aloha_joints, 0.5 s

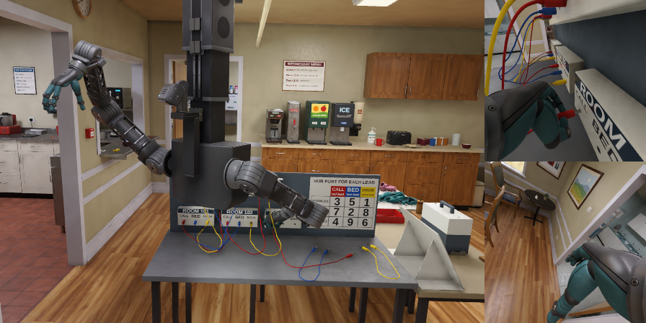R joints 152 44 -101 81 -74 99 -143, 471 -252 740, 0 0 -100, 100 0 0, 96, tips 15 -12 123, 21 106 124, 4 106 125, -13 107 122. L joints -49 40 -111 84 -102 -55 110, -472 80 75, -40 -27 -87, -56 83 0, 1, tips 15 -36 105, 18 -60 108, 7 -45 62, -10 -43 55. Torso joints 412. Base. Camera 1197 952 812, -82 -53 -19, -55 84 3
[-0.847, 0.691, -1.938, 1.468, -1.781, -0.956, 1.921, 0.01, 0.015, -0.036, 0.105, 0.018, -0.060, 0.108, 0.007, -0.045, 0.062, -0.010, -0.043, 0.055, 2.646, 0.763, -1.768, 1.411, -1.283, 1.721, -2.502, 1.00, 0.015, -0.012, 0.123, 0.021, 0.106, 0.124, 0.004, 0.106, 0.125, -0.013, 0.107, 0.122, 0.412, 0.000, 0.000, 0.000]

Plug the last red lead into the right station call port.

[-0.880, 0.620, -1.940, 1.376, -1.784, -0.973, 1.936, 0.00, 0.021, -0.056, 0.093, 0.023, -0.040, 0.094, 0.007, -0.045, 0.063, -0.010, -0.042, 0.056, 2.648, 0.769, -1.768, 1.419, -1.282, 1.725, -2.500, 1.00, 0.015, -0.012, 0.123, 0.021, 0.106, 0.124, 0.004, 0.106, 0.125, -0.013, 0.107, 0.122, 0.412, 0.000, 0.000, 0.000]
